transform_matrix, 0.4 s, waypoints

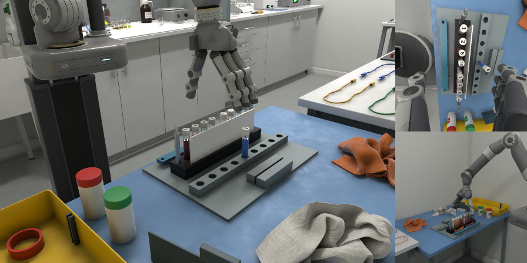R 543 229 171, 11 3 -99, 98 18 11, 152, tips 0 -93 176, 30 91 178, 0 90 179, -30 90 178. Camera 1157 -250 435, -75 51 -42, 57 82 -2
matrix: -0.184 0.977 0.112 0.543 0.983 0.182 0.026 0.229 0.005 0.114 -0.993 0.171; gripper: 0.152; thumb: 0.000 -0.093 0.176; index: 0.030 0.091 0.178; middle: 0.000 0.090 0.179; ring: -0.030 0.090 0.178

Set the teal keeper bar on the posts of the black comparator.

matrix: -0.184 0.975 0.128 0.520 0.983 0.182 0.026 0.225 0.002 0.130 -0.991 0.170; gripper: 0.126; thumb: 0.000 -0.076 0.176; index: 0.030 0.071 0.178; middle: 0.000 0.072 0.178; ring: -0.030 0.072 0.178
